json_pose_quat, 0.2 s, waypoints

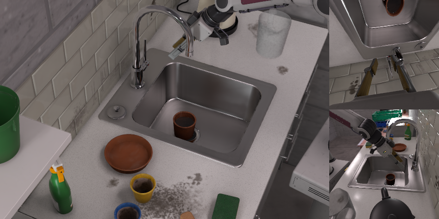R 677 72 1038, 54 22 -81, -30 95 6, 46. Camera -102 1331 2241, 38 -59 -71, -83 -56 2
{"arm": {"position": [0.677, 0.072, 1.038], "rotation": [0.297, -0.135, 0.942, 0.076], "gripper": 0.046}}

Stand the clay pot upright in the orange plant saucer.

{"arm": {"position": [0.623, 0.062, 0.998], "rotation": [0.286, -0.106, 0.951, 0.042], "gripper": 0.086}}
